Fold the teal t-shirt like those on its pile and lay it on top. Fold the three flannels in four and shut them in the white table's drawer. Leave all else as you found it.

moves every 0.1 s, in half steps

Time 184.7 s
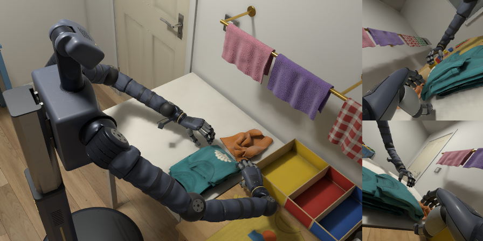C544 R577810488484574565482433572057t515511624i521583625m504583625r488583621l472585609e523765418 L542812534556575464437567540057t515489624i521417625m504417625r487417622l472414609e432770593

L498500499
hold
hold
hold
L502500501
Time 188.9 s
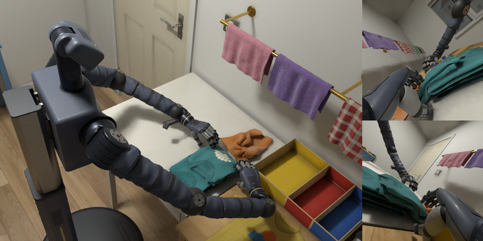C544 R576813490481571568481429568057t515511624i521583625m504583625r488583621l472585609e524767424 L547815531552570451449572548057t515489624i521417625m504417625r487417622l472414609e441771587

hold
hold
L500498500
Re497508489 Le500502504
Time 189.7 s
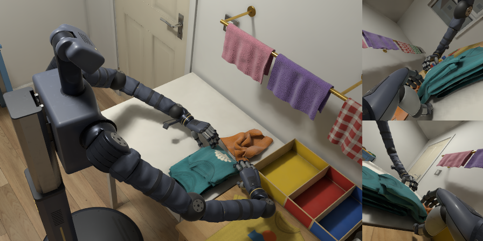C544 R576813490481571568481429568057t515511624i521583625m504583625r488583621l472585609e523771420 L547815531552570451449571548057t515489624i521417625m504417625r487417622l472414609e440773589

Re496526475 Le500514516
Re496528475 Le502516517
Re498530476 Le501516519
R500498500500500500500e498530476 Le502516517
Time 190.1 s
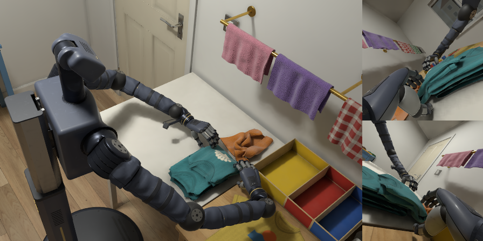C544 R576813490481571568481429568057t515511624i521583625m504583625r488583621l472585609e523776415 L547815531552570451449571548057t515489624i521417625m504417625r487417622l472414609e440776593

R500498500e499530478 Le502516517
Re500528479 Le503514515
Re501528482 Le501514514
R500500500e500526484 L500500500e502514513
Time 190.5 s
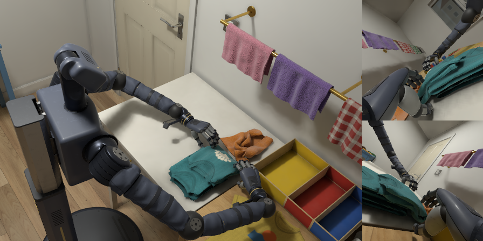C544 R576813490481571568481430568057t515511624i521583625m504583625r488583621l472585609e523783410 L547815531552570451449572548057t515489624i521417625m504417625r487417622l472414609e440779597

Re500524488 Le503512511
Re501520491 Le501510510
R500500500e501516491 Le502508508
Re500512493 L498500499
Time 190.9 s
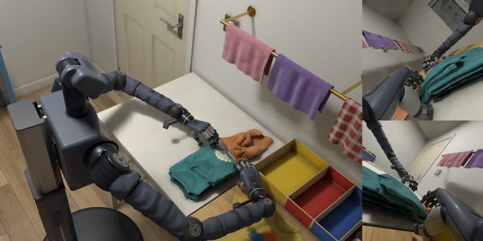C544 R576813490481571568481429568057t515511624i521583625m504583625r488583621l472585609e523787408 L547815531552570451449572548057t515489624i521417625m504417625r487417622l472414609e441782599

hold
L500502500
hold
hold
hold
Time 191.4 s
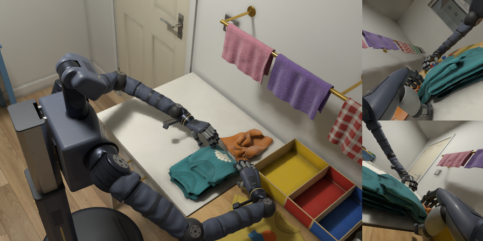C544 R576813490481571568481429568057t515511624i521583625m504583625r488583621l472585609e523788408 L547815531552570451449572548057t515489624i521417625m504417625r487417622l472414609e441782599

R499504502 L500500500500502500500
R499506506502496501500 L502502497498502499500
R499508509502494501500 L505502496498504499500
R499508509502494501500 L505502496
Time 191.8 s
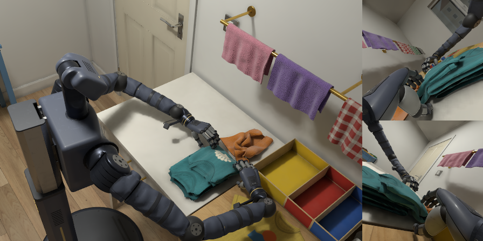C544 R575814491478570568480429567057t515511624i521583625m504583625r488583621l472585609e524788410 L547815530552569450450572548057t515489624i521417625m504417625r487417622l472414609e442783598

R499506509503494499500 L504500498498504499500
R498504511503494499500 L503502495
R498506511500494500500 L503502495500504500500
R497506510502492501500 L505500496500504500500
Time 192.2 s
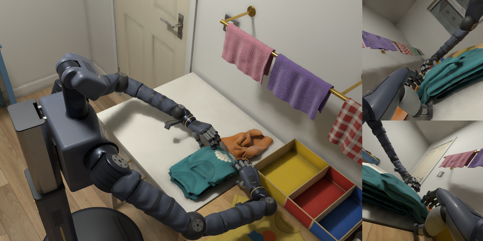C544 R575815493476569568477428565057t515511624i521583625m504583625r488583621l472585609e526789415 L548816529551569448452573549057t515489624i521417625m504417625r487417622l472414609e443783597

R498504511502492501500 L505500496498504499500
R498502511502494501500 L506502494
R496502511 L504502493
R496502511 L506500494
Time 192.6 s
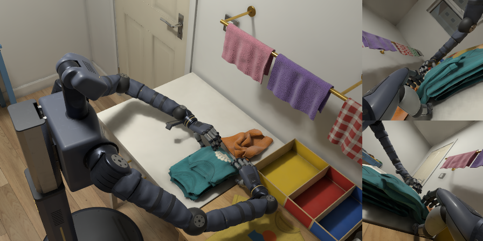C544 R574816496472568568475427563057t515511624i521583625m504583625r488583621l472585609e527789419 L549816528550568447453573549056t515489624i521417625m504417625r487417622l472414609e445783596

R496502511 L507500492
R496502511 L507500492
R496500511t501499500 L507500492
R496500511 L507500492
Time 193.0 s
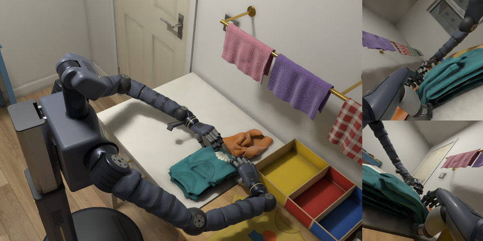C544 R573816498472568568475427563056t515512624i521583625m504583625r488583621l472585609e527790419 L551816526550568447453573549056t515489624i521417625m504417625r487417622l472414609e446783595

R496502511t500498500 L505502491t500501501
R496502511 L506502494
R494502510 L507502492
R494502510 L507502492
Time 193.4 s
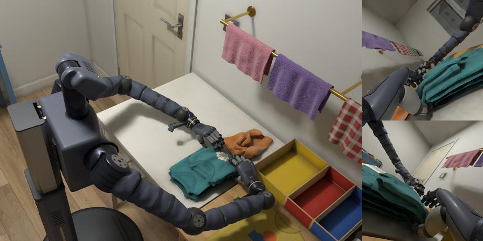C544 R572816500472568568475427563056t515512624i521583625m504583625r488583621l472585609e526790420 L552816525550568447453573549056t515488625i521417625m504417625r487417622l472414609e448783593

R496502511 L508502491
R496502511t500497501 L508502491
R496502511 L508502491t499503499
R496502511 L507502492i501499500
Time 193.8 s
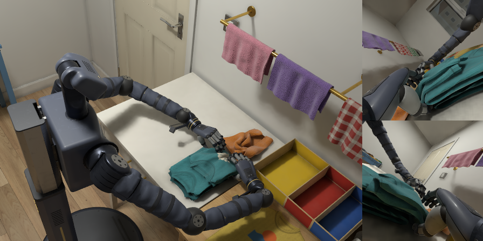C544 R571816502473568568475427563057t515511625i521583625m504583625r488583621l472585609e526791420 L553816523550568447453573550056t515489624i521417625m504417625r487417622l472414609e449783592

R494504510 L508502491
R494504510t500497500 L509502492i501499501
L507502492
R500504504
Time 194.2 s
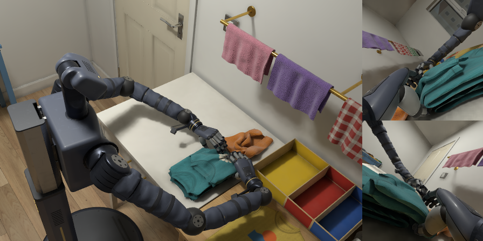C544 R571816504473568568475427563057t515511625i521583625m504583625r488583621l472585609e526791420 L555816522550568447453573550057t514489624i522417626m504417625r487417622l472414609e451783591

Rt500496499
Lt501502501i499500500
hold
Lt501503501i499501499
Rt500498500i500499500m500499500r500499500l500499500 Lt501502500i500499499m500501500r500501500
R501502498t500505500i500495500m500495500r500495500l500495500 L502502501t501496500i500504500m500505500r500505500l500505500
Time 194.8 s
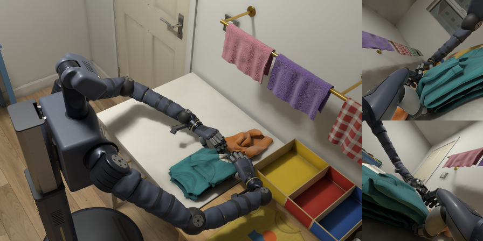C544 R571816504472568568475427563056t515511624i521582625m504582625r488583621l472584609e526791421 L555816522550568447453573550056t514489624i521417625m504418625r487417622l472415609e451783591

R504502498 L501500503i500505500
R504500498t500505500i500495500m500495500r500495500l500495500 L501498505t500496500m500505500r500505500l500504500
R504496498t500504500i500495500m500495500r500495500l500495500 L500496507t500496500i500505500m500505500r500505500l500504500
R504494498t500504500i500495500m500495500r500495500l500495500 L499496506t500496500i500505500m500505500r500505500l500504500
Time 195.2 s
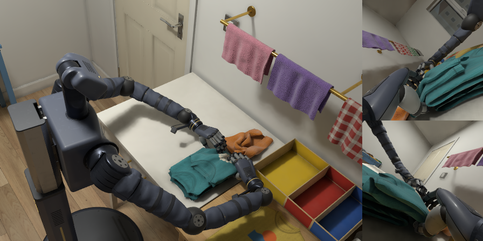C544 R571816504472568568475427563044t515517624i521575625m504575625r488576621l472577609e526791421 L555815523550568447453573549044t515484625i521424625m504425625r487424622l472421609e451783591

R504496498t500504500i500495500m500495500r500495500l500495500 L498496503501502498500t500496500i500505500m500505500r500505500l500504500
Rt500504500i500495500m500495500r500495500l500495500 L498498503t500496500i500505500m500505500r500505500l500504500
R502500497t500504500i500495500m500495500r500495500l500495500 L497500505500500500500t500496500i500505500m500505500r500505500l500504500
R502500497t500504500i500495500m500495500r500495500l500495500 Lt500495500i500505500m500505500r500505500l500504500
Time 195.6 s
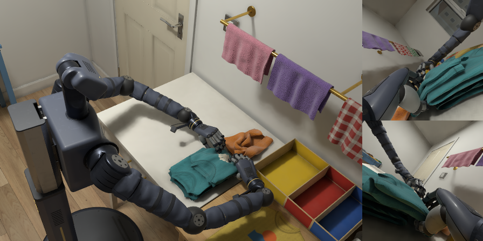C544 R572815503472568568475427563033t515521624i521569625m504569625r488569621l472571609e526791421 L554815524550568447454573550033t515479625i521430625m504431625r487431622l472427609e450783592

R502500497t500504500i500495500m500495500r500495500l500495500 L496500502t500495500i500505500m500505500r500505500l500505500
R502500497t500504500i500495500m500495500r500495500l501495500 L496500502t500495500i500505500m500505500r500505500l500505500
R503500495t500504500i500495500m500495500r500495500l501494500 L498500503t500495500i500505500m500505500r500505500l500505500
Rt500504500i500495500m500495500r500495500l500495500 L498500503t500495500i500506500m500505500r500505500l500505500
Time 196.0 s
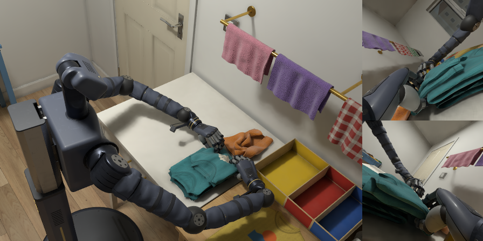C544 R573815502472568568475427563023t516526624i521564626m504562625r488563621l473564609e527791421 L554815524550568447454573550021t515473625i521435626m504438625r487437622l472433609e449783592

R500498496t500504500i500494500m500495500r500495500l500495500 L496500502t500495500i500506500m500505500r500505500l500506500
R500498496t499504500i500494500m500495500r500495500l500495500 L496500502t500495500i500507500m500505500r500505500l500506500
R500500496t499505500i500493500m500495500r500495500l500495500 L498500503t500494500i500507500m500505500r500505500l500506500
Rt500505500i500492499m500495500r500495500l500495500 L498500503t500494500i500509499m500505500r500505500l500506500
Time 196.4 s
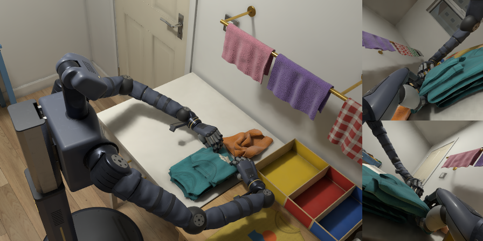C544 R573815502472568568475427563012t515530624i521559627m504556626r488557622l472557609e527790421 L553815525550568446454573550011t515467625i521440627m504444626r487444622l472441609e449783593

R501500498t500505500i500491499m500495500r500495500l500495500 Lt500494500i500510499m500506500r500505500l501506500
Rt500506500i500491499m500495500r500495500l500494500 Lt500493499i500506498m500506499r500506500l501506500
Rt500507500i500496499m500494500r500495500l500494500 Lt500492499m500507499r500506500l500506500
Rt500508499i500497498m500494499r500495500 Lt500496499m500507499r500505500l500506500
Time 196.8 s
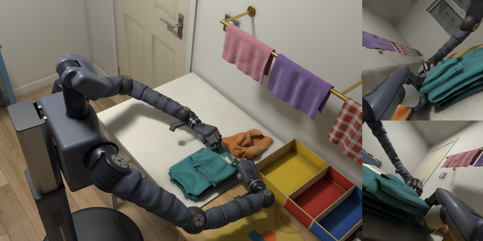C544 R573815502472568568475427563007t515531626i521555627m504551627r488550622l472550610e527790421 L553815525550568446454573550006t515465626i521442627m504447627r487451622l472448610e449783593

Rt501510497i499491497m500497498r500496500 Lt501488496i500511497m500504498
Rt501518494i499486495m500495497 Lt501480493i499516496m501505496
Rt502526491i499483494m501493496 Lt502475490i499518494m501506495
Rt502527491i498484494 Li499517494
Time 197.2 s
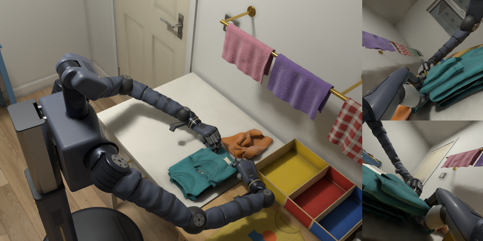C544 R573815502472568568475427563004t515532625i523551626m504551626r487549623l472549609e527790421 L553815525550568446454573550003t515464625i521445627m504447626r487452622l472451610e449783593

hold
hold
Rm500492496
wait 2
R499490497504500493500 L496490500503500495500
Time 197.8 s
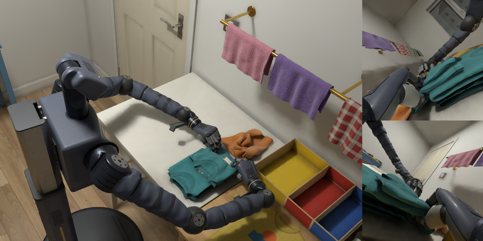C544 R573815501472568568475427563004t514532625i517552626m504551626r487549622l472549609e527790421 L553815525550568446454573550003t515464625i521445627m504446626r487452622l472451610e449783593

R496480495507500488500 L494480499508500491500
R494474494509500489500 L493474496509500489500
R494476494509498489500 L495474497509500489500
R496476495509498489500 L495476497509500489500
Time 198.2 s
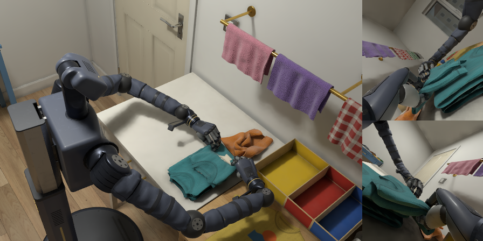C544 R572810501478566572467426558004t514533625i517552626m504551626r487549622l472549609e525791417 L552810524556567451460573555003t515464625i521445627m504446626r487452622l472451610e447781595

R498476496508500491500 L495478497509500489500
R496476495509500489500e498496480 L495476497508500491500
R496476495509500489500 L494478499508500491500
R498486496506500494500 L496486500506500494500
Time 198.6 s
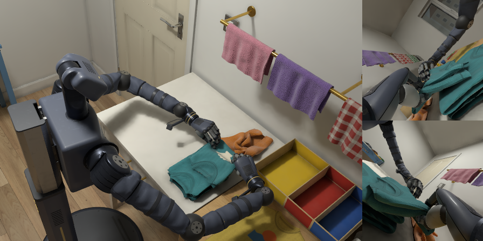C544 R571805500484563576461425554004t514533625i517552626m504551626r487549622l472549609e525790414 L551805524561565455465573559003t515464625i521445627m504446626r487452622l472451610e446780597

hold
hold
hold
R500498500 L498500499
R499494497501500498500 L497496498501500498500
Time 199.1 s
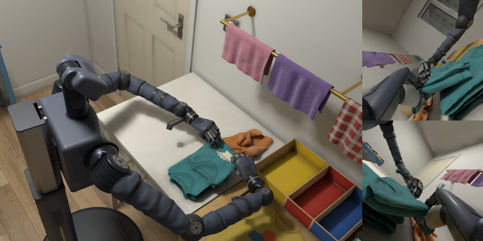C544 R571805500483562576461425553004t514533625i517552626m504551626r487549622l472549609e525790414 L552805524561566456465573559003t515464625i521445627m504446626r487452622l472451610e446779597

R493480492506500494500 L490482494506500494500
R486466485510500487500 L483466490510500487500
R479458481512500484500e482510471 L479458485514500485500
R477458480514500485500 L477456484514500485500
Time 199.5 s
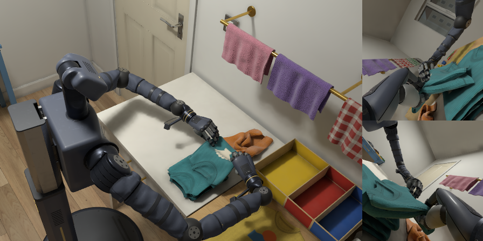C544 R569799498488559580455425549004t514533625i517552626m504551626r487549622l472549609e522791409 L549799522566563460471571564003t515464625i521445627m504446626r487452622l472451610e445776599

R477460480514500485500 L477458484514500485500
R478462478514500485500e482508471 L475462483512500484500
R476462477514498485500e480516479 L474464480512502484500
R474464478514498485500e480514479 L473464482514500485500
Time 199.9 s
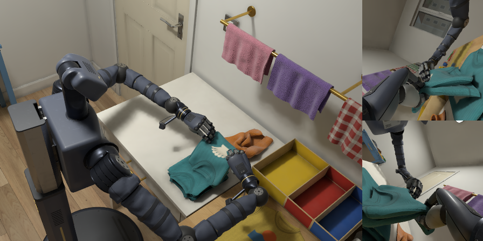C544 R564790494494551586447426541004t515533625i517552626m504551626r487548622l472549609e518793403 L544790518573558465479568571003t516464625i521445627m504446626r487452622l472451610e443772602

R474464478514500485500e477514480 L472462481515500483500
R470464476514500485500e474518480 L469464477514500485500
R467464474515500483500e474516480 L467466476514500485500
R467466474515500483500e473516482 L466466475514500485500
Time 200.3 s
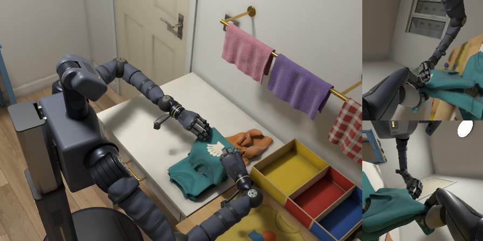C544 R558782489500543590438429534004t515533625i517552626m504551626r487548622l472549609e513797398 L538782513580553471487562577003t516464625i521445627m504446626r487452622l472451610e442766604

R465468473514498485500e472520488 L464466474512500484500
R465470473514498485500e473520487 L462470473512502484500
R465474473514500485500 L463474476515502483500
R466478475512500484500 L465476477514500485500
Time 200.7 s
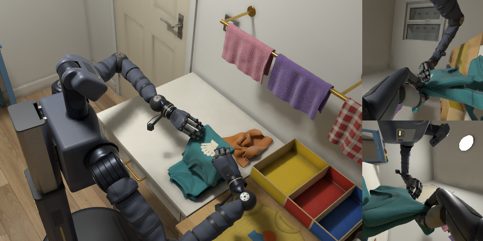C544 R551775483505533594430434527004t515533625i517552626m504551626r487548622l472549609e506800394 L531776508586545476495555583003t516464625i521445627m504446626r487452622l472451610e442759605

R465480477511500485500e473518491 L465480477510500487500
R465484477509498489500e471526502 L464484479508500491500
R465488480507498492500e470524499 L464488482507500492500
R464488482507500492500e472516493 L463488483507500492500
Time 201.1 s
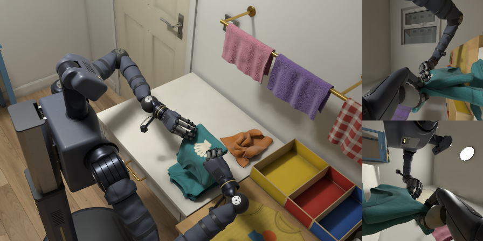C544 R543772479507526596424439523004t515533625i517552626m504551626r487548622l472549609e500805393 L523772503590539479499550587003t516464625i521445627m504446626r487452622l472451610e443754605

R464490482507500492500e470514487 L463490483507500492500
R465494480507500492500e470512487 L464494482507500492500
R464498479e469512486 L463498481
R462500478503498499500e465510484 L461500480
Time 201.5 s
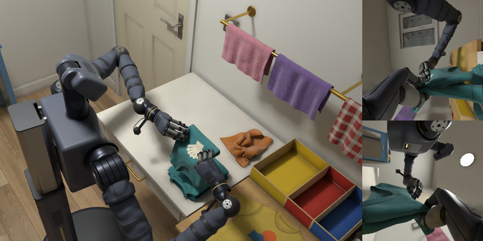C544 R536770475509522597421442521004t515533625i517552626m504551626r487548622l472549609e494807390 L516770499592535480501546589003t516464625i521445627m504446626r487452622l472451610e443752605

R460502477e463508483 L459502479
R461504475 L460502477
R463506476 L462504478
R466506478 L467506481
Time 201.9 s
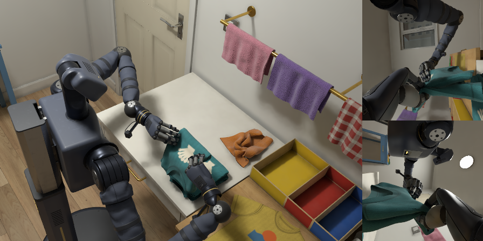C544 R528771470509521597421442520004t515533625i517552626m504551626r487548622l472549609e485810387 L507771494592535480501546589003t516464625i521445627m504446626r487452622l472451610e446751603

R475506483 L476508486
R484506491 L483508493
R495510497499500502500 L492508498e502498501
R502514501 L501512503499500502500e499502502
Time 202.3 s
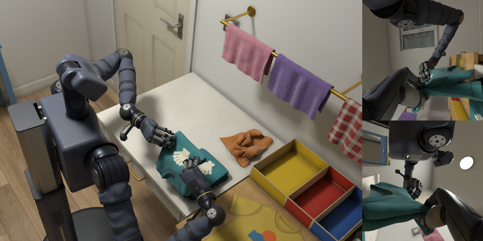C544 R524772468508521597421442520004t515533625i517552626m504551626r487548622l472549609e481811386 L504772492591535480501546589003t516464625i521445627m504446626r487452622l472451610e447753602

R507518504498500503500e502496497 L506516506498500503500e494514503
R512520507496500502500 L511520509498500503500
R515522511496500502500 L514522513498500503500
R514526513498500503500 L514526515
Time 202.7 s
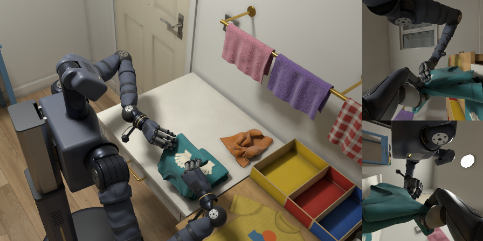C544 R526777469508524597422441521004t515533625i517552626m504551626r487548622l472549609e482811386 L506777494591537479500548588003t516464625i521445627m504446626r487452622l472451610e446757603

R516524512498500503500 L516524516498500503500
R518522513498500503500 L515524514498500503500
R518520513495500504500 L517522515495500504500
R520520514495500504500 L519520518494500506500
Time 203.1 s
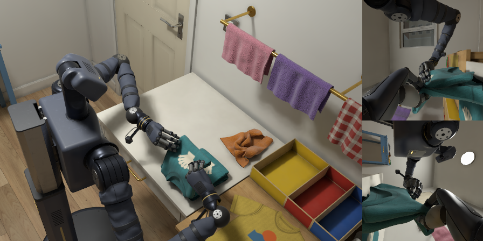C544 R529782472507526596424439522004t515533625i517552626m504551626r487548622l472549609e484811388 L509782497590539479499550587003t516464625i521445627m504446626r487452622l472451610e443763604

R522518518494500506500 L522520522496500507500
R524518519494500506500 L523520520496500507500
R526518520494502506500e522494506 L526518522494498506500
R527520521494502506500e523494509 L527520525494498506500
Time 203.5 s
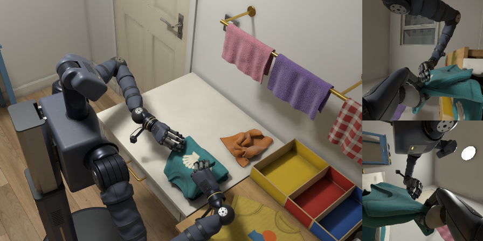C544 R535786477506530595427436524004t515533625i517552626m504551626r487548622l472549609e488811391 L514786501588542477497553585003t516464625i521445627m504446626r487452622l472451610e439767605

R529518522496500507500e526496515 L529518526494500506500
R529516522496500507500 L527518525496500507500
R518510513 L518512517
R507504504
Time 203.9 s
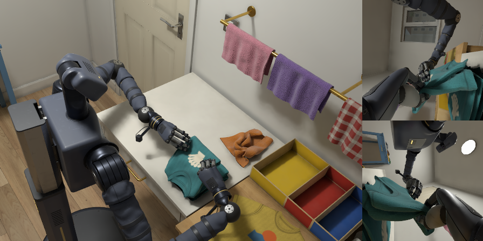C544 R540790481504533594430434526004t515533625i517552626m504551626r487548622l472549609e493810394 L520790505586545476495555583003t516464625i521445627m504446626r487452622l472451610e437771606

hold
L499498502
hold
hold
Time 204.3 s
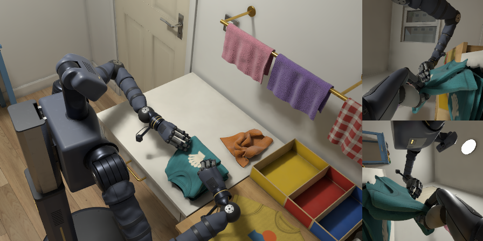C544 R540790481504533594430434526004t515533625i517552626m504551626r487548622l472549609e493811394 L520790505586545476495555583003t516464625i521445627m504446626r487452622l472451610e437771606

R506508506495500504500 L508508509494500506500
R515518514491500511500 L517518519490500510500
R520520517489500515500 L519522523487500514500
R519522516487500514500 L519522523489500515500
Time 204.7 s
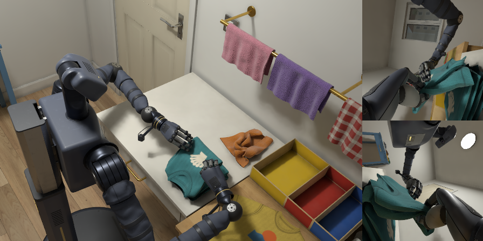C544 R543793484502538592434431530004t515533625i517552626m504551626r487548622l472549609e496810395 L522793508583549473491559580003t516464625i521445627m504446626r487452622l472451610e435776605

R517520515488502512500 L518522520489500515500
R515520514490502513500 L516520516489498515500
R515520511490500513500 L514520515489498515500
R513518510487500514500 L513520514487500514500
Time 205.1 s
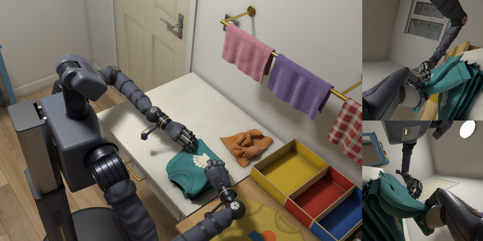C544 R546798487498545589441428536004t515533625i517552626m504551626r487548622l472549609e499809398 L526798511578555469484564575003t516464625i521445627m504446626r487452622l472451610e434779605

R511518509487500514500 L511520513488500512500
R509518508488502512500e512490500 L509516512490500513500
R509518505488502512500e512490500 L510516510490500513500
R510516506490500513500e512492503 L510516510490500513500
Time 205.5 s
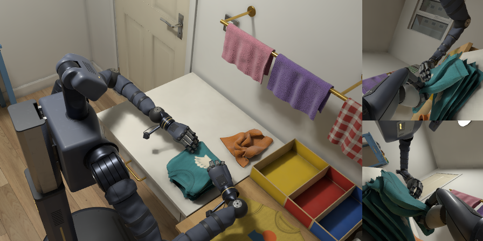C544 R548803488494553585448426542004t515533625i517552626m504551626r487548622l472549609e502807398 L528802514572559465478568570003t516464625i521445627m504446626r487452622l472451610e433783604

R510516506490500513500 L508518509490498513500
R509516505490500513500 L507516508490498513500
R505516503488500512500 L505516507490500513500
R503514502490500510500 L505514507490500513500
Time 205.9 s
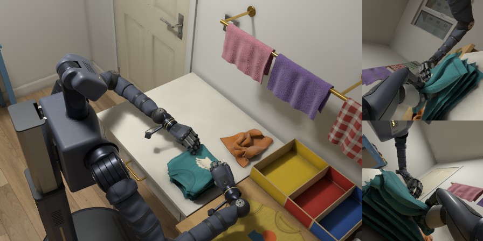C544 R549806490489557581455424547004t515533625i517552626m504551626r487548622l472549609e504806399 L529806515568562461472571565003t516464625i521445627m504446626r487452622l472451610e433785603

R503508502494502506500 L502508504493500508500
hold
L499500502
hold
hold
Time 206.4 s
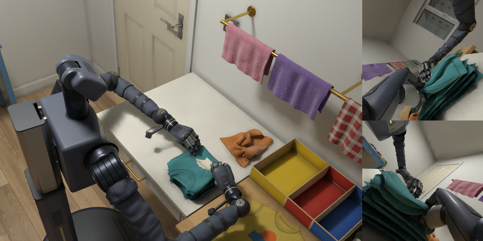C544 R550808490487560579458425550004t514533625i517552626m504551626r487548622l472549609e505806400 L530808515565564458469572562003t516464625i521445627m504446626r487452622l472451610e433786602

hold
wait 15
R499498497499498502500 L499498502499500502500
R498496499498498503500t502520493i503488496m500497498r499503500l499504501 L501496503498500503500t501483494i499510496m500504498r500497500l499496500
R500494500498500503500t501503498i504504500m500511500r499515501l498516502 L501496503498500503500t500500498i500495499m500491499r499487501l497486501
